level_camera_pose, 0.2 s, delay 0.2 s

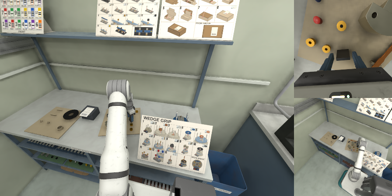R -146 736 718, 0 100 -1, -56 1 83, 56. Base. Head -77 36. Camera 780, 0 59 81, 100 0 0
R464684429500600499444501583056 B500500500 E500500

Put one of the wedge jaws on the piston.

R464684429500600499443501583031
